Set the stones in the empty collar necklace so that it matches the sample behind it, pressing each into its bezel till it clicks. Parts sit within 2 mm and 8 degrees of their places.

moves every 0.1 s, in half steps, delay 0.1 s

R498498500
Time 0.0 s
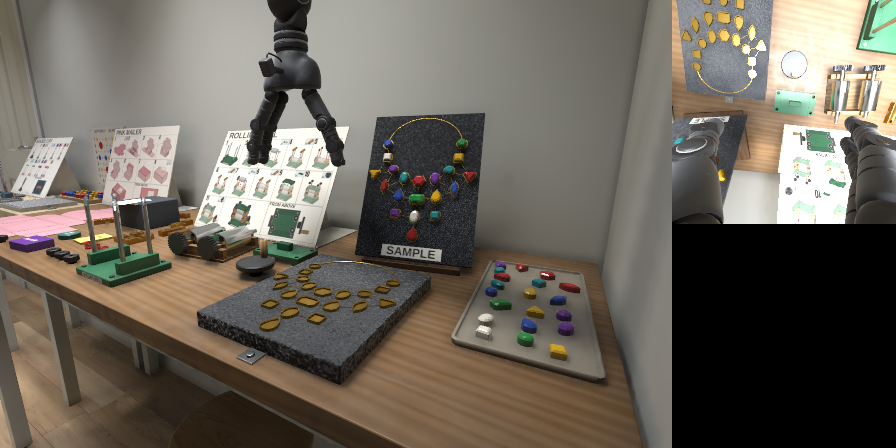C513 R478506417500600500413500549152t500408677i515590678m485590678e547386344

R496496500 B500500503
B499500509
B498501518
B498502528
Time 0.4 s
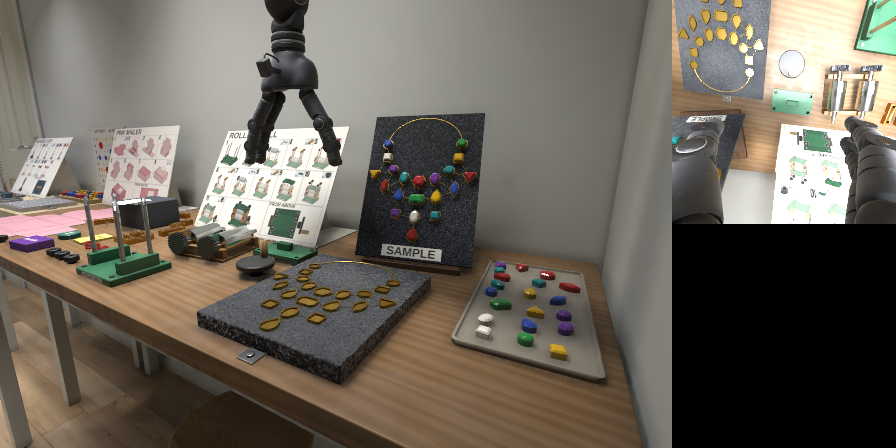C513 R476506419500600500412499548152t500408677i515590678m485590678e546386346

B497502537
R496498500 B496502546
B495503553
B494503561
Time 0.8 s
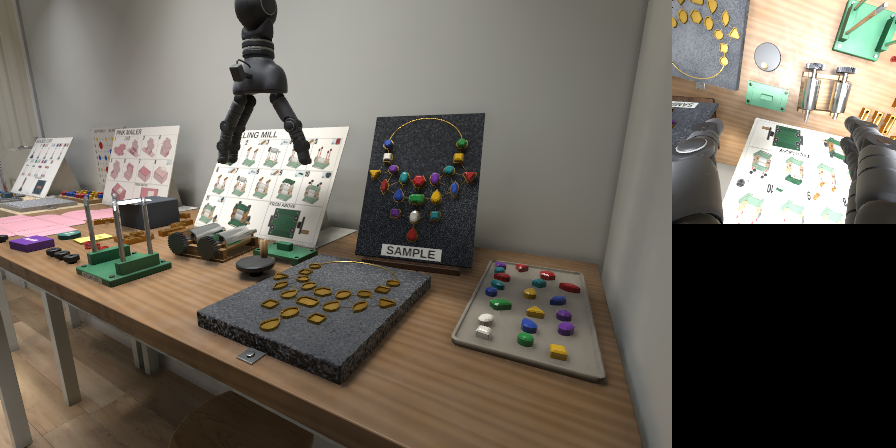C513 R461506429500600500408499538152t500408677i515590678m485590678e538386364

B494503567
B494503573
B493504577
B493504580
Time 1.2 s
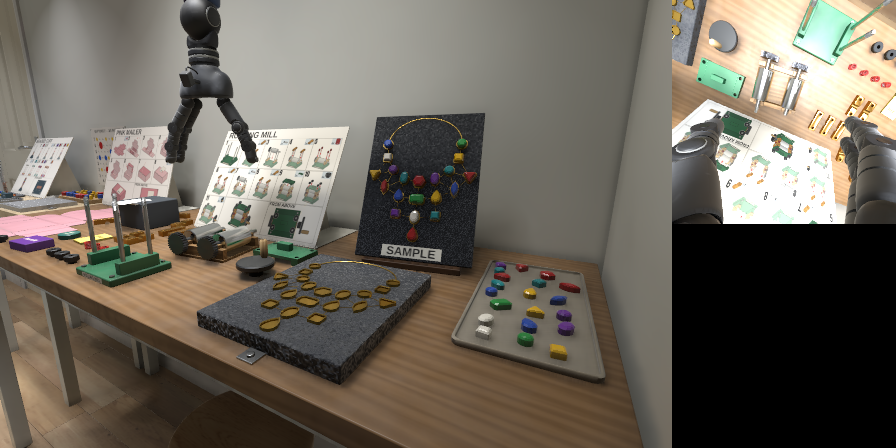C513 R425506445500600500401500517152t500408677i515590678m485590678e518386394

B493504582
B492504583
B492504583
B493504582
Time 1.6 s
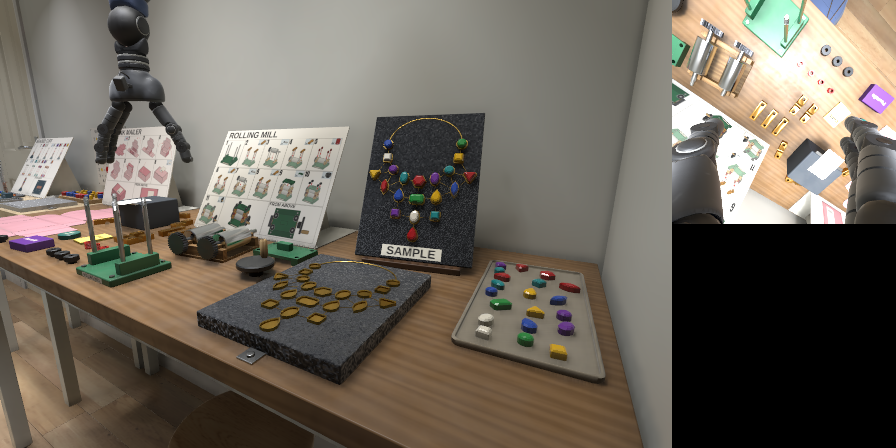C513 R383506453500600500400500493152t500408677i515590678m485590678e486386426

B493504579
B493504576
B494504571
B494503566
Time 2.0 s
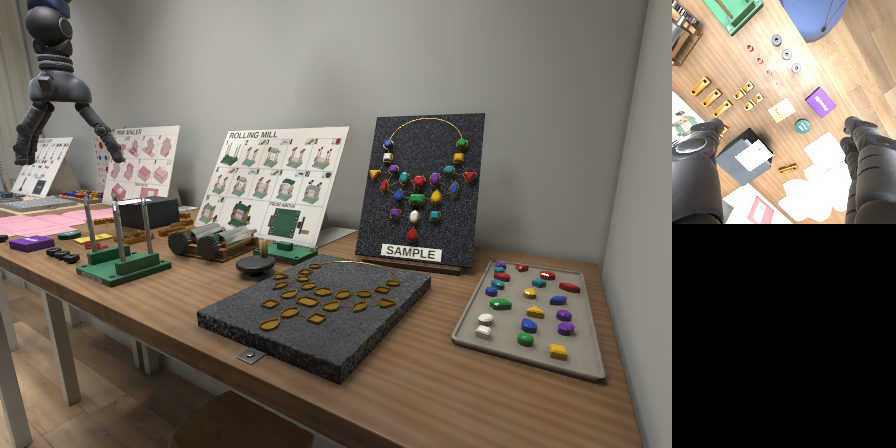C513 R342506451500600500405500470152t500408677i515590678m485590678e448386448

B494503558
B495503552
B496502544
B497501535
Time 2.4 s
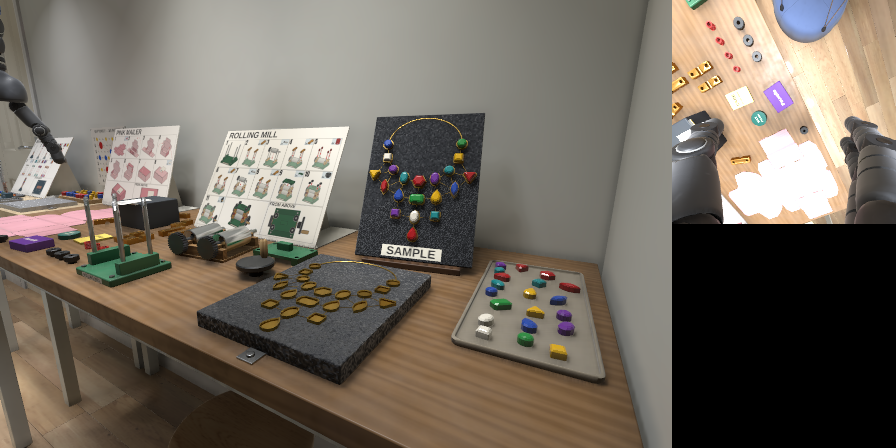C513 R314506443500600500411500454152t500408677i515590678m485590678e417386459

B498501525
B499501516
hold
hold
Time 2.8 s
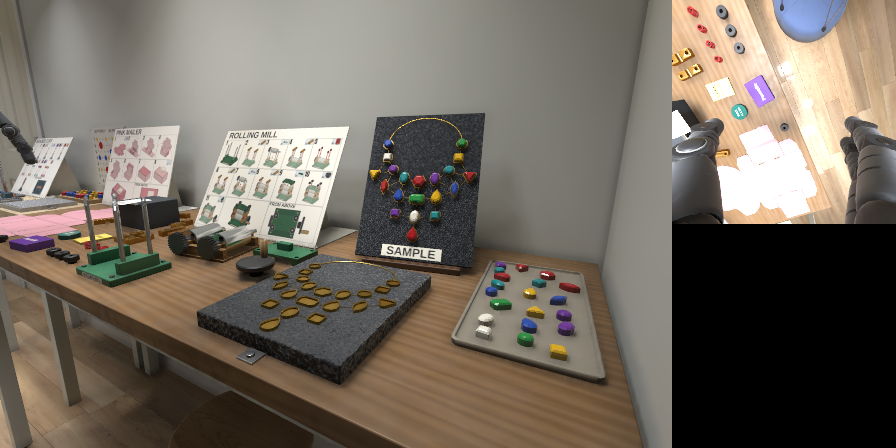C513 R303506440500600500414500449152t500408677i515590678m485590678e402386463

hold
R520498490500504500500e512486500
R544498483500510500500e530470500
R572498473500516500500e562480497
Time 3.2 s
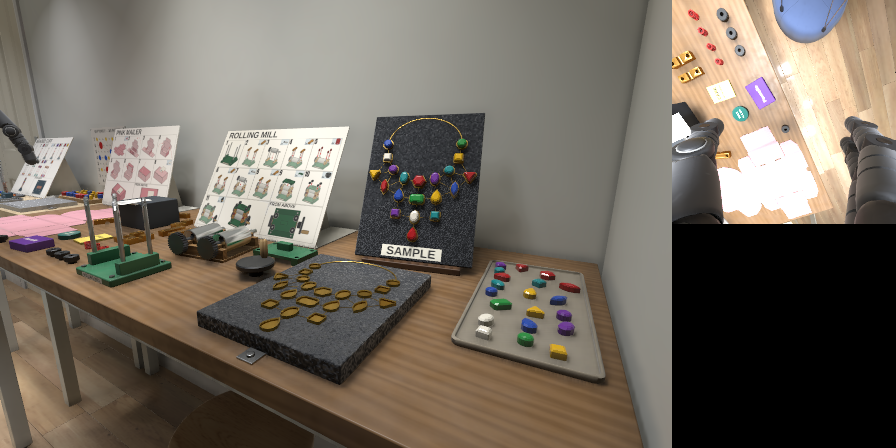C513 R305507439500600500414500449152t500408677i515590678m485590678e402385463

R595500465500520500500e588498491
R609502462500522500500e604506486
R613500462500522500500e608506480
R615502460500522498500e610506476
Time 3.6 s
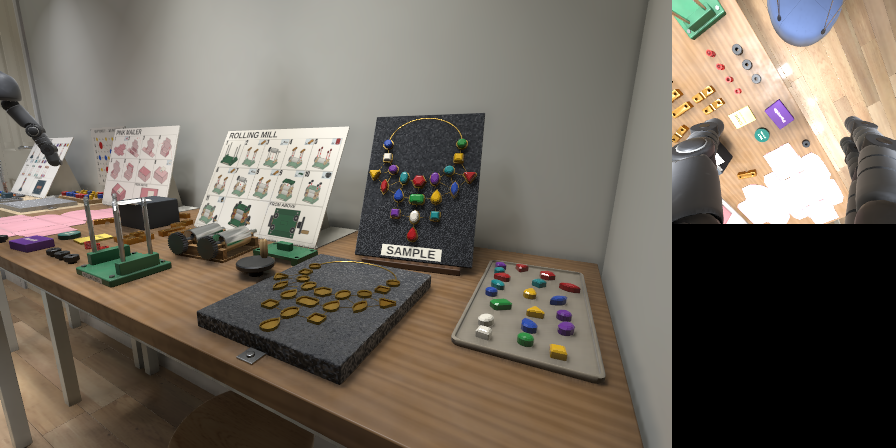C513 R326507432499600500407499464152t500408677i515590678m485590678e419382461

R615502460500524498500e614506470
R613502460498524498500e619504464
R613502460498524498500e619500458
R615502458500522498500e621496452
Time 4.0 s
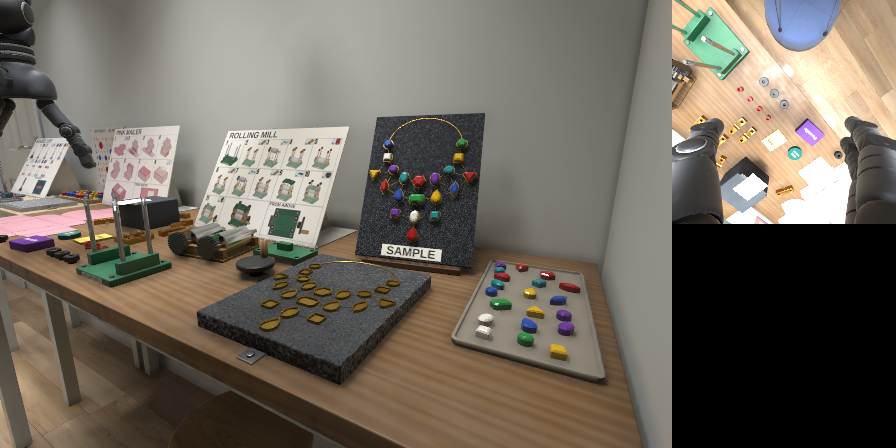C513 R351508425499600500402500481152t500408677i515590678m485590678e443383456

R613502460500522500500
R603500463500522500500
R590500467500520498500
R592500467500520498500
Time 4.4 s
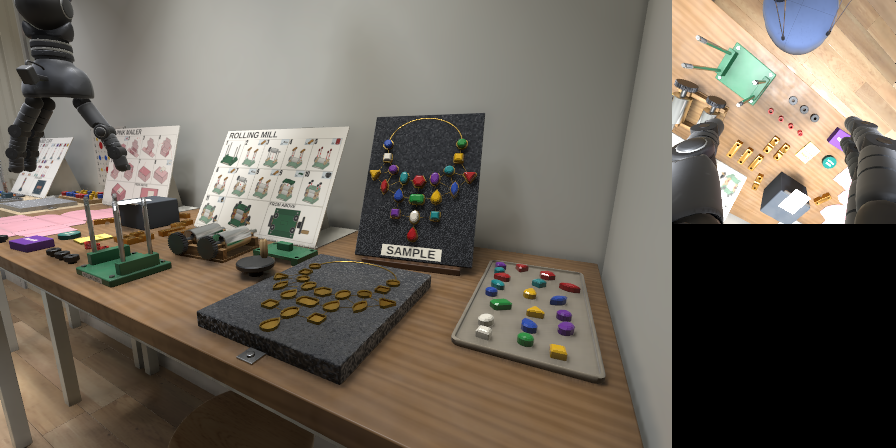C513 R374508417499600501400499497152t500408677i515590678m485590678e467383444

R601502463500520498500
R611502460500522500500
R613500458500524500500
R613500460500524500500
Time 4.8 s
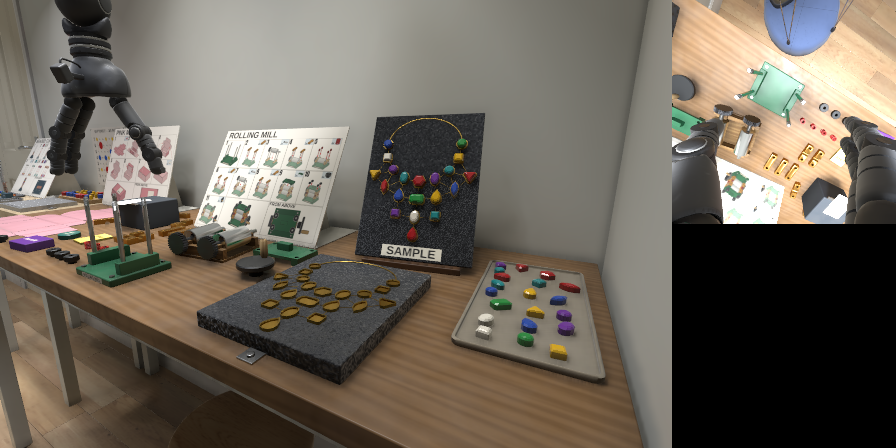C513 R393509411500600500401500511152t500408677i515590678m485590678e491382427

R611500462500522498500
R609502462500522498500
R605500462500522500500
R609500460500522500500
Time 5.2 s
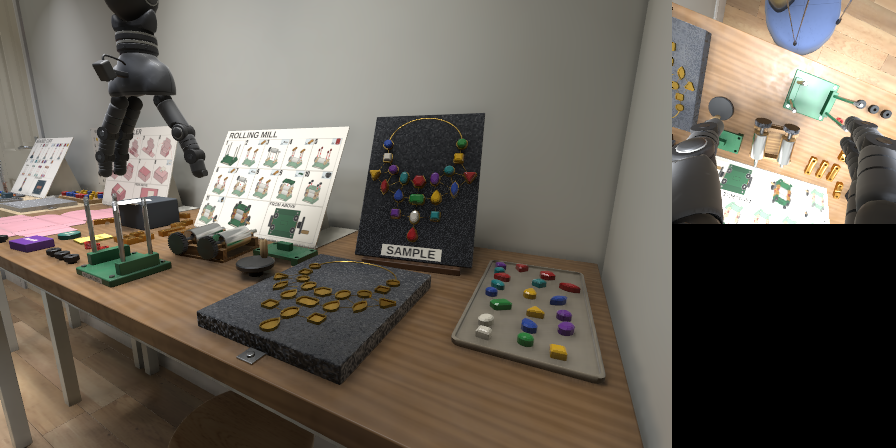C513 R420510402500600500404500529152t500408677i515590678m485590678e514377402

R609500460500522500500
R607502462500522500500e564464345
R594500467500520500500e548472357
R580500471500518500500e534476380
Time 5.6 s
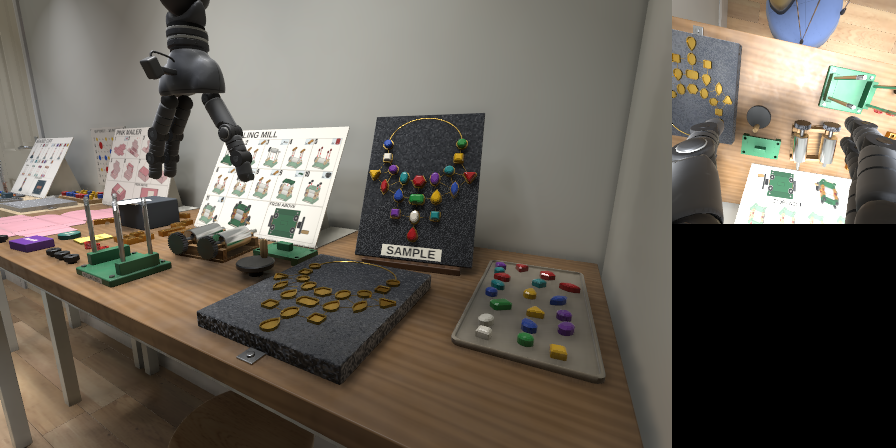C513 R443511395500600500410500544152t500408677i515590678m485590678e530368370

R560500477500514500500
R540498485500508500500
R522498492500504498500
R510498496
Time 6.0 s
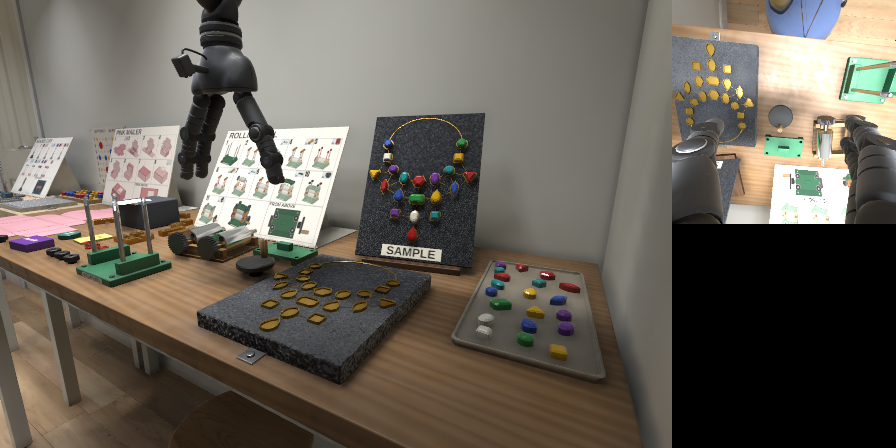C513 R454511391499600500414499551152t500408677i515590678m485590678e535364351

hold
hold
hold
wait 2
R494496500
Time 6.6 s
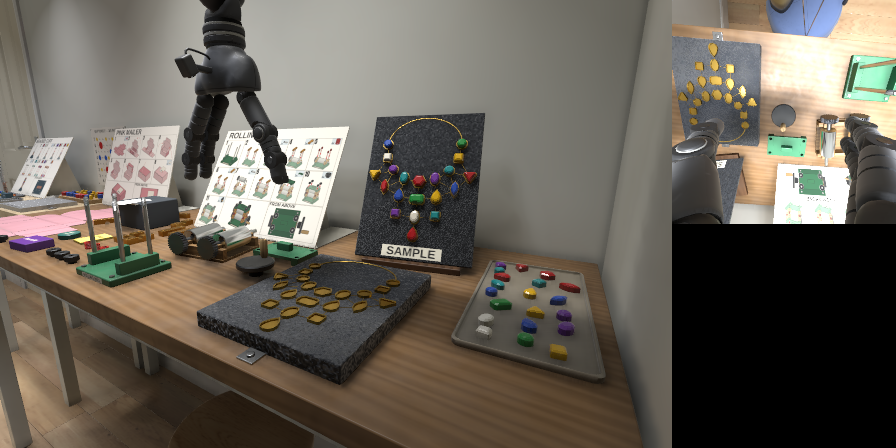C513 R456511391500600500415500552152t500408677i515590678m485590678e535363349

hold
hold
hold
hold
Re498490506
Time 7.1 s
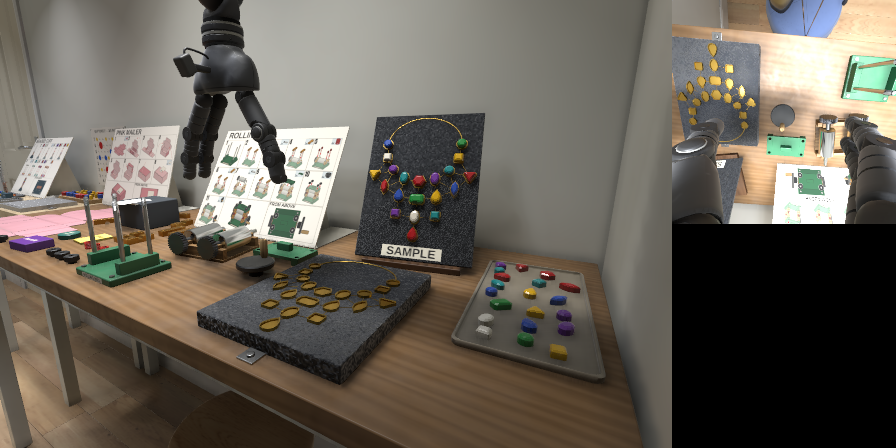C513 R456511391500600500415500552152t500408677i515590678m485590678e535363350

Re496480514
Re494474520
Re494474520
Re494474520
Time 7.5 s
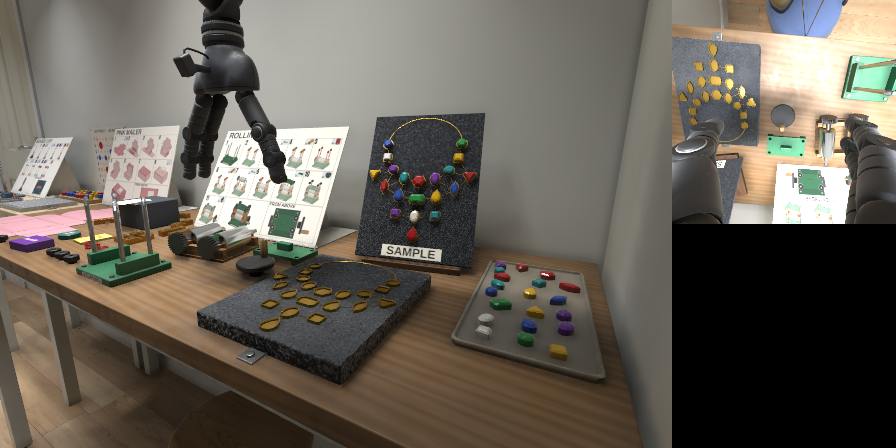C513 R456511391500600500415500552152t500408677i515590678m485590678e534360353

Re494476518
R498498498e494480516
Re494480516
Re494480516
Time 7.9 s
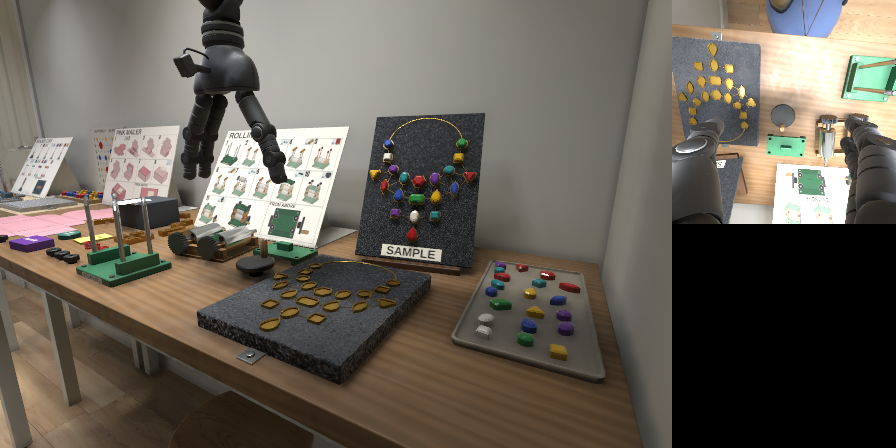C513 R456511391500600500415500552152t500408677i515590678m485590678e533355358

Re494480516
Re494484514
Re492482518
Re492480518
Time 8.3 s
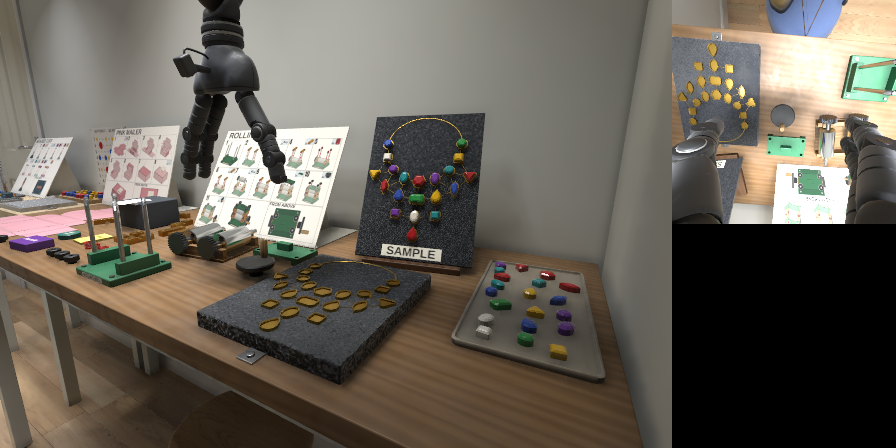C513 R456511391500600500415500552152t500408677i515590678m485590678e531351362

Re492480518
Re492480518
Re492484516
Re492484516
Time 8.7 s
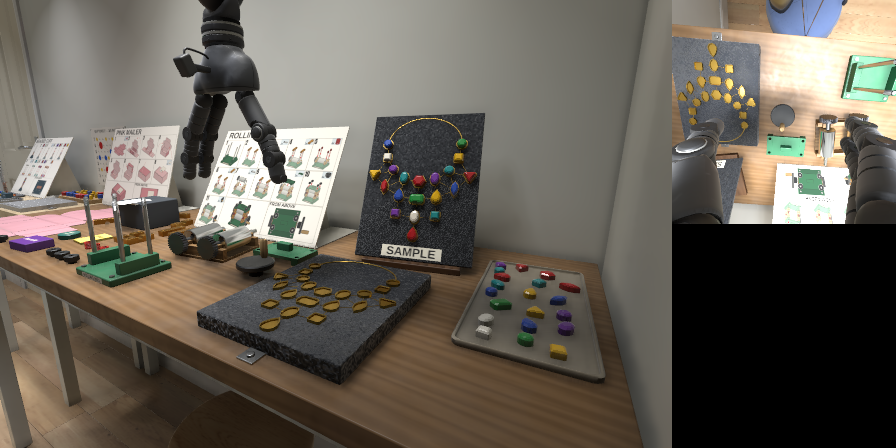C513 R456511391500600500415500552152t500408677i515590678m485590678e529347366

Re492484516
hold
hold
R498498498
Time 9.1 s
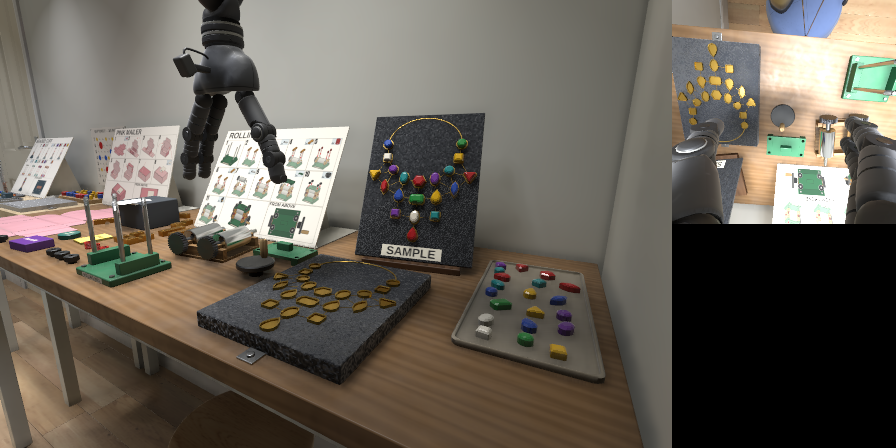C513 R456511391500600500415500552152t500408677i515590678m485590678e528345369

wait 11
R506502482
R519508462
R531514440
R537518427
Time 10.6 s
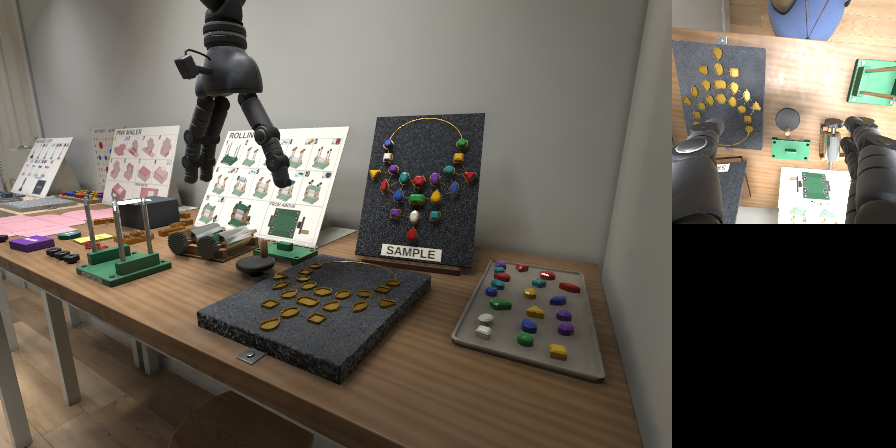C513 R458512386500600500415500552152t500408677i515590678m485590678e528343368

R543520417e504476468
R547520411e504478466
R547520411e504480472
R545522411e504488478
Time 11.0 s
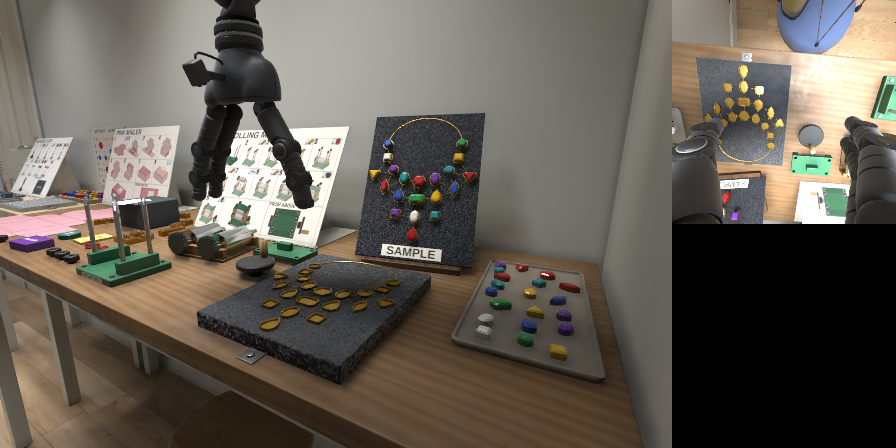C513 R468517369500600500415500552152t500408677i515590678m485590678e528339363

R539520421e504496484
R533516432e502502490
R525510448e502500494
R516508466
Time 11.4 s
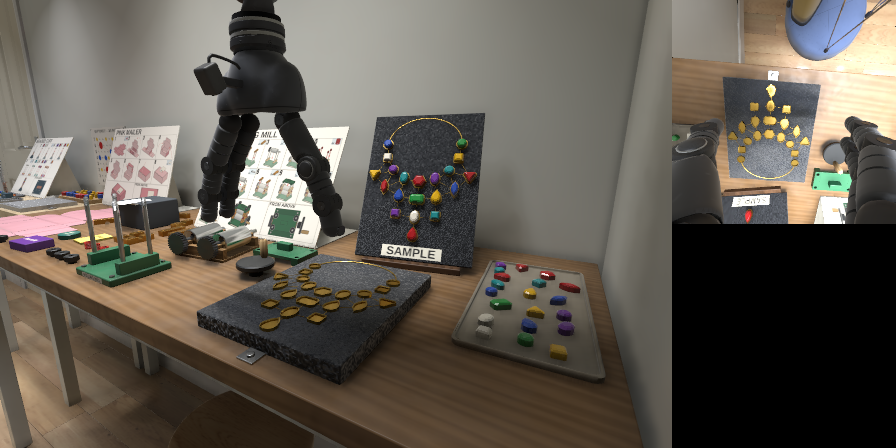C513 R477522353500600500415500552152t500408677i515590678m485590678e529337359

R508504482
R504500490
R500498496
R498498498
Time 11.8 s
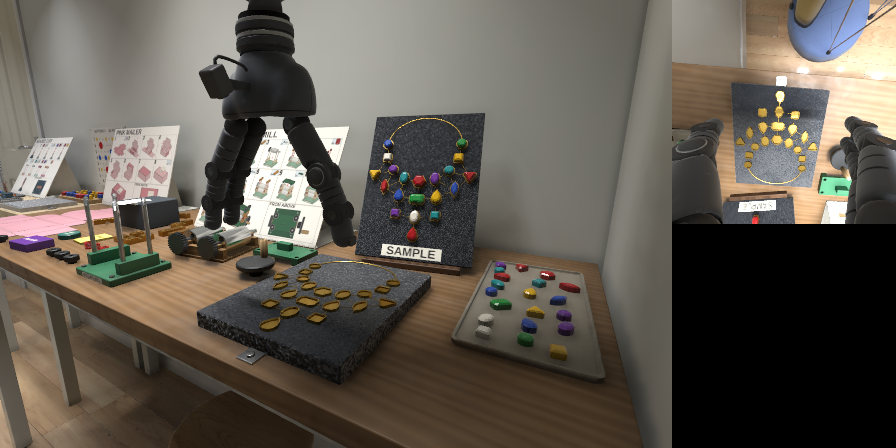C513 R479523350500600500415500552152t500408677i515590678m485590678e529338359

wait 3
R522498498500502500500
R550498497
R582498495e498468472
R606498496e498464466
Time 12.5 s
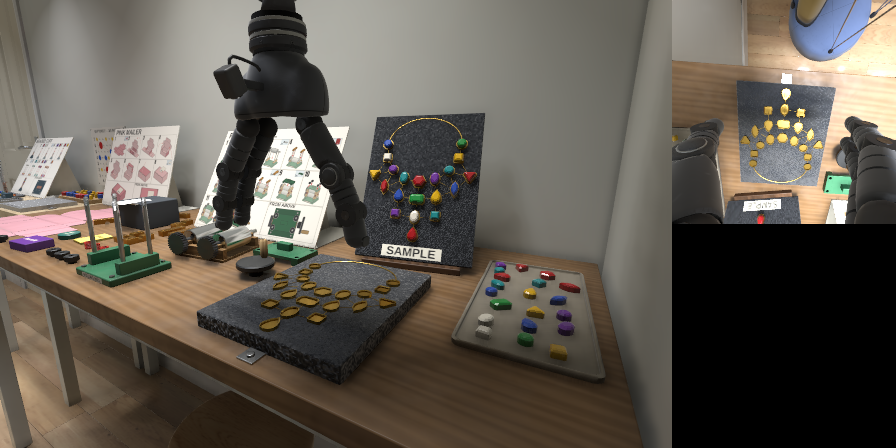C513 R484523349500600500415500553152t500408677i515590678m485590678e529335357

R620498494e496470474
R626496494e496474480
R628496496e498484484
R626496496e500492488
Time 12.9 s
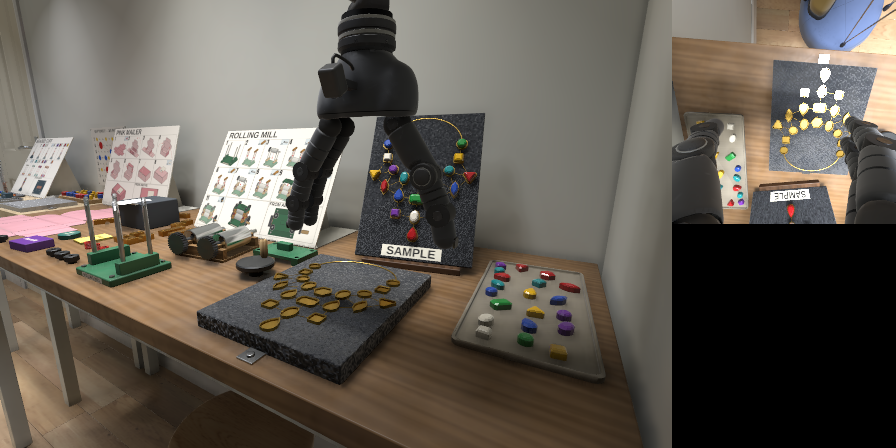C513 R505523349500600500415499553152t500408677i515590678m485590678e528328351

R610498496e500502500
R596498495e502506502
R570496497e502510502
R546496501e502508504
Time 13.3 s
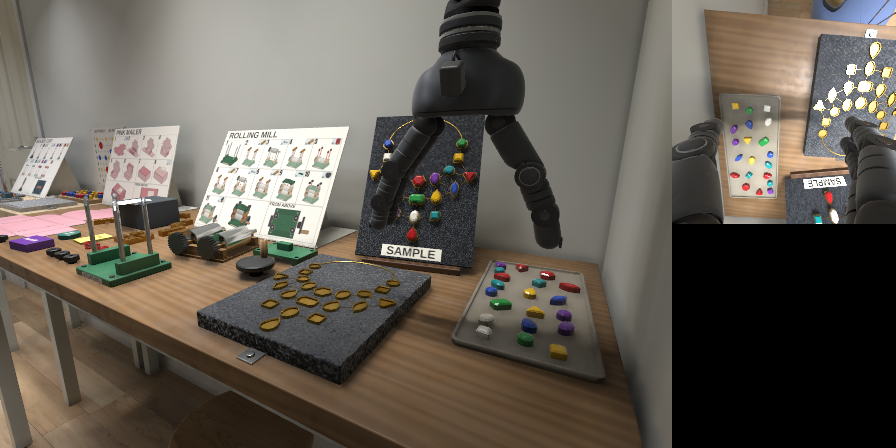C513 R533523348499600500415499553152t500408677i515590678m485590678e528326349

R526496498e502510504
R512496500e504512502
R502498500
hold
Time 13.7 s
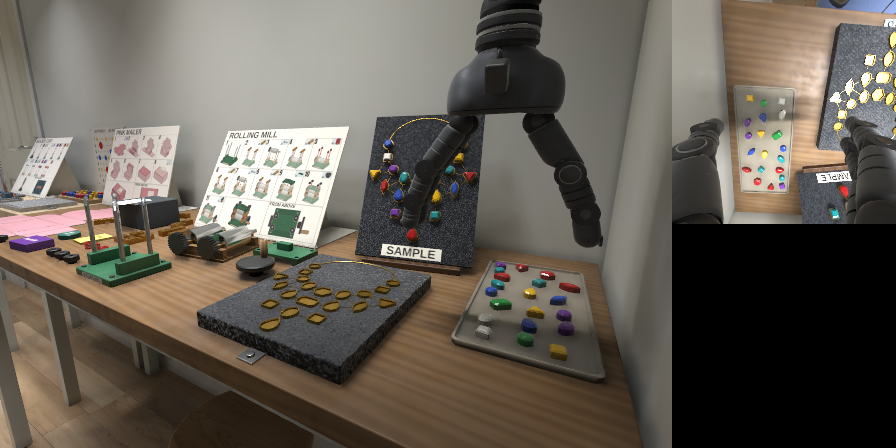C513 R541523348500600500415499553152t500408677i515590678m485590678e528326348

hold
hold
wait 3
R498496502
hold
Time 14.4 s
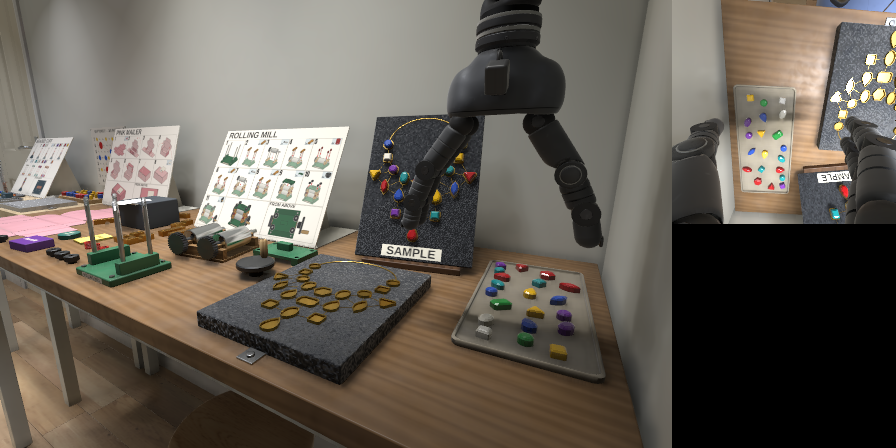C513 R541523348500600500415500553152t500408677i515590678m485590678e529327348

hold
hold
R506498516
R518498534
R531496554498498500500
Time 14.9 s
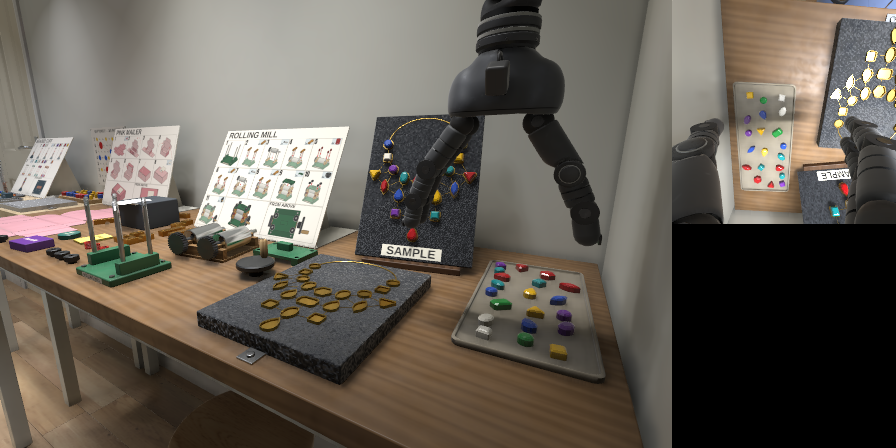C513 R541523349500600501415500553152t500408677i515590678m485590678e528326348

R541496569
R545498579500500500500
R547498581
R545496575
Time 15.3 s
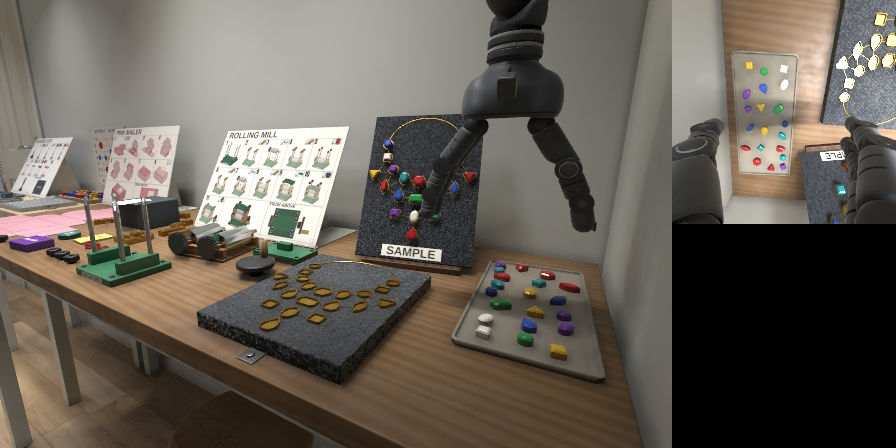C513 R551523365499600500415499553152t500408677i515590678m485590678e528328353

R537496563
R525498544
R518498532e504522512
R510496520
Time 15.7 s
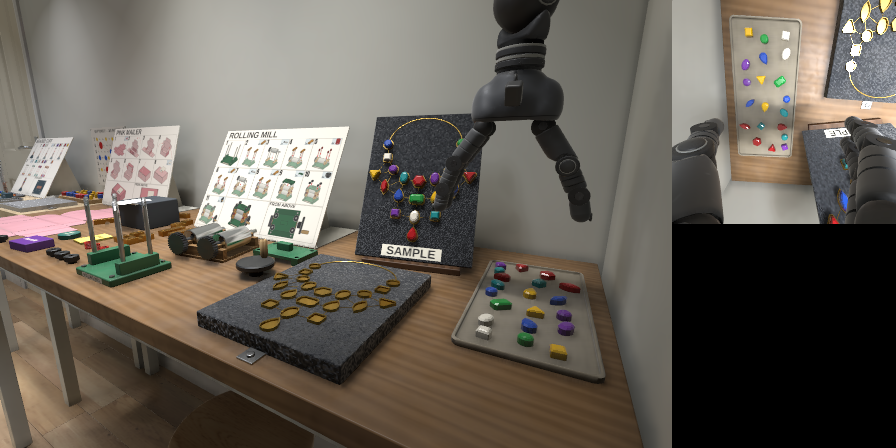C513 R559523377499600500415500553152t500408677i515590678m485590678e528330357

R504496508
hold
hold
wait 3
R490508486500506500500t500508500i500492500m500492500
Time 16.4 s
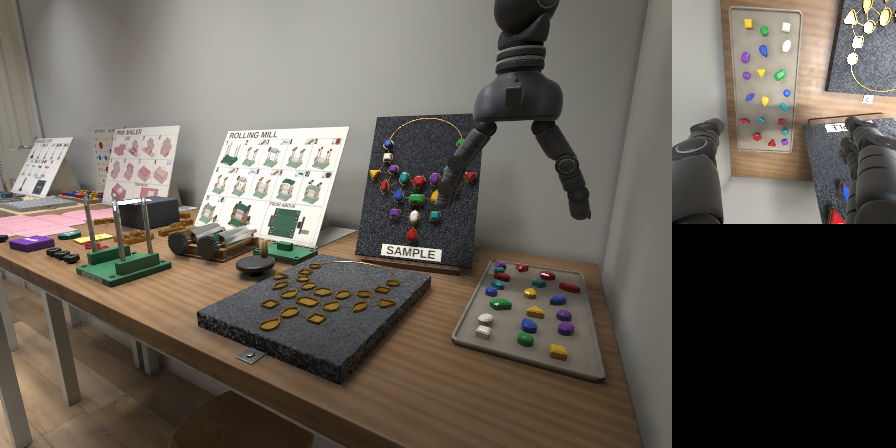C513 R560523379500600500415500553152t500408677i515590678m485590678e528331357

R480520470500514500500t500512500i500488500m500488500
R471534454500522500500t500511500i500489500m500489500
R463542439500528498500t500509499i500490499m500490499
R459550431500530498500t500507500i500489500m500489500
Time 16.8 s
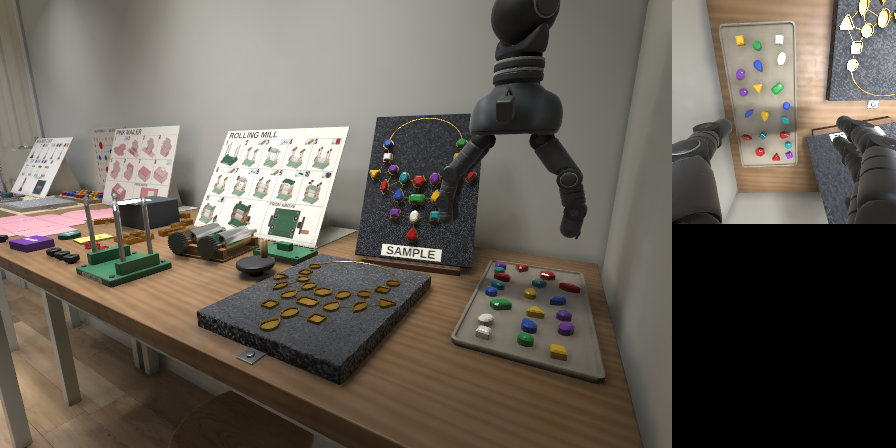C513 R556529371500600500422500563136t500420677i515578679m485578679e529334356

R459552429500532500500t500506500i500489500m500489500e514554494
R461548435500530500500t500506500i500488500m500488500e512552496
R467538446500526500500t500507500i500489500m500489500
R475526458500518500500t500507500i500489500m500489500
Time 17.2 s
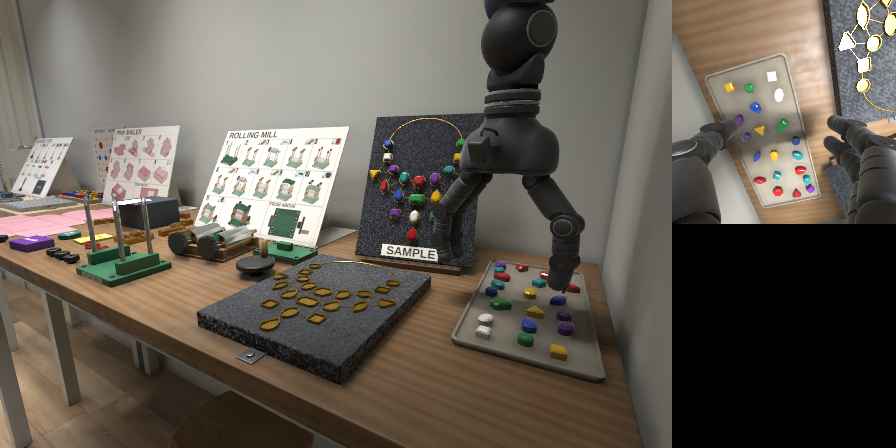C513 R548540357500600500438500578114t500428677i515565678m485565678e532343354

R480518470500512500500t500508500i500488500m500488500e500528526
R488508484500506500500t500508500i500488500m500488500e495526540
R492504492498504500500t500509499i500488497m500488497e493522542
Rt500509499i500488491m500488491e494514532
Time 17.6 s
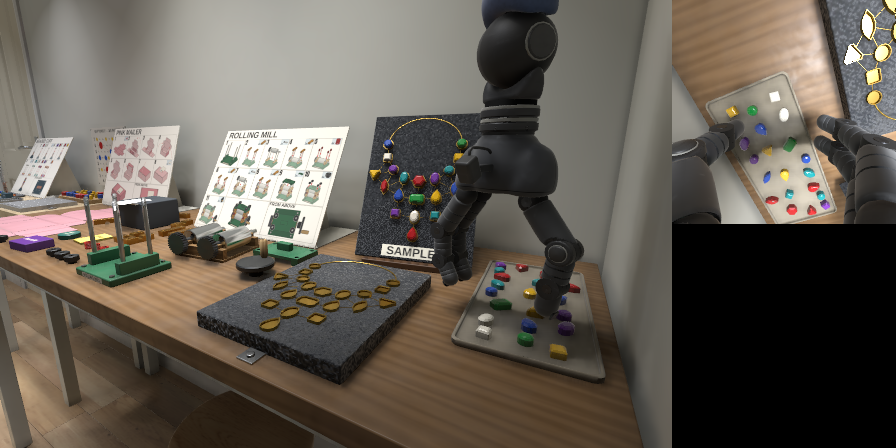C513 R545544352500600500445500583091t500437677i515551678m485551678e532347358

Rt500510500i500488486m500488486
Rt500510500i500488485m500488485
Rt500512494i500489490m500489490
Rt500512489i500490495m500490495
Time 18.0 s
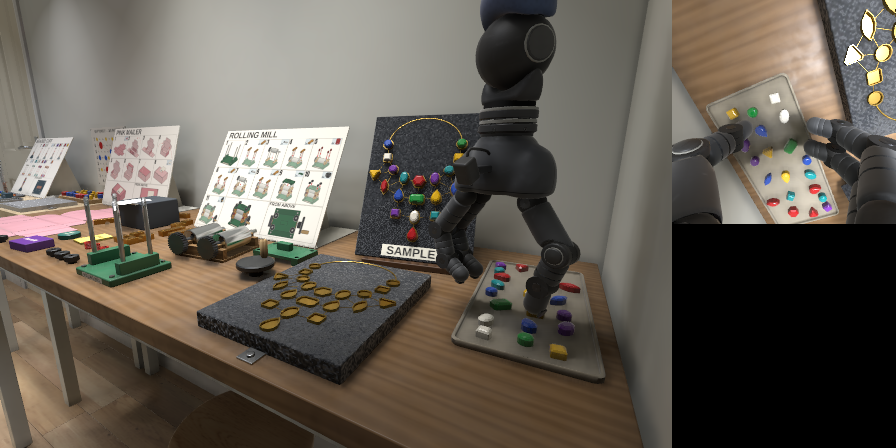C513 R545544352500600500445500584063t500449676i515535663m485534663e531348360

Rt500512485i500491498m500491498
Rt500512487
Rt500510492i500495500m500495500
Rt500507497i500495500m500495500
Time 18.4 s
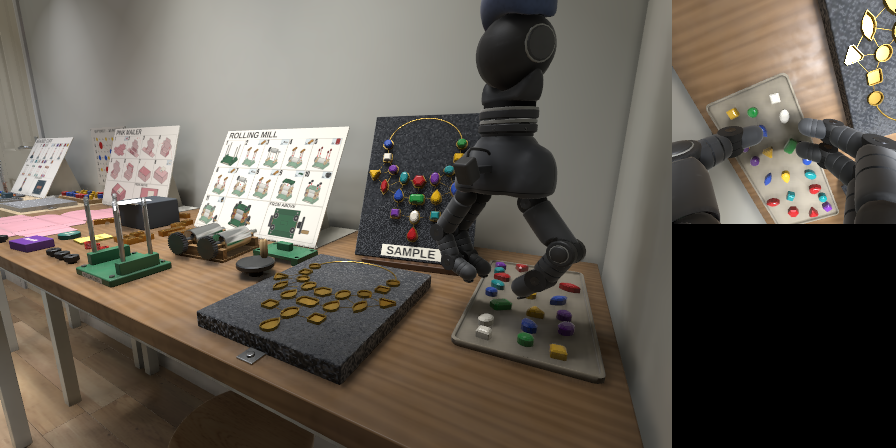C513 R545544352500600500445500584037t500465660i515525660m485525660e531348360

Rt500506499i500495500m500495500
Rt500505500
Rt500507500
hold
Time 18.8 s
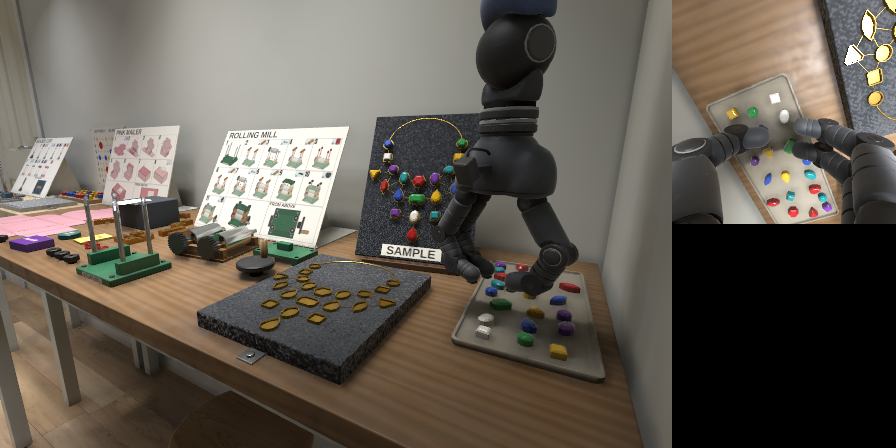C513 R545544352500600500445500584026t500472658i515520660m485520660e531348360

Rt500505500
Rt500500499i500499500m500499500
Rt500503498i500496499m500496499
Rt500501500i500499500m500499500
Ri500501501m500501501
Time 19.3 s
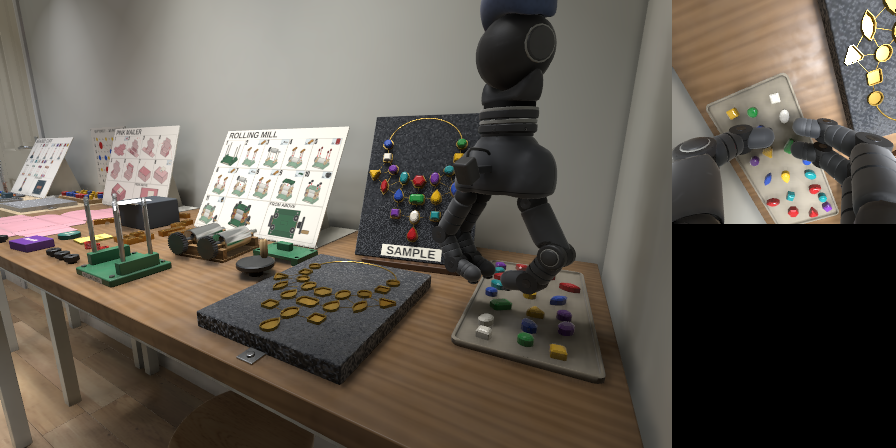C513 R545544352500600500445500584019t500477658i515519660m485519660e531348360

Ri500502501m500502501
hold
R498498500i500501500m500501500
R498512500e489536556
R498524500e479554594
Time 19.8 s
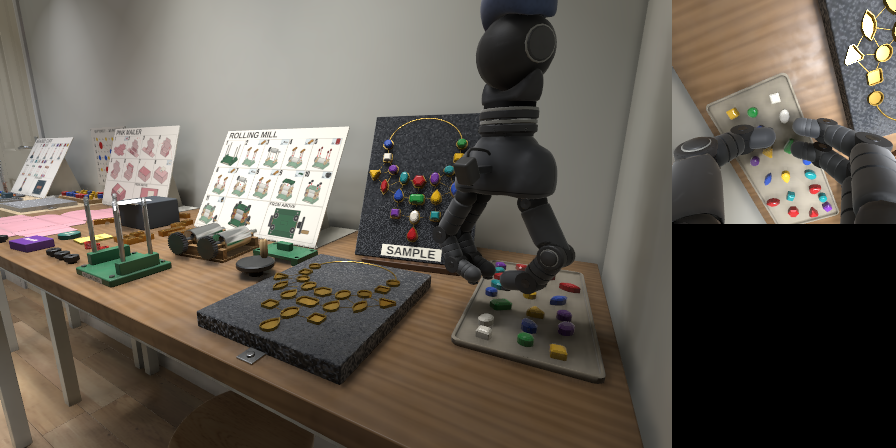C513 R545544352500600500445500584019t500478658i515519660m485519660e531348361

R496520502e483546570
hold
hold
hold
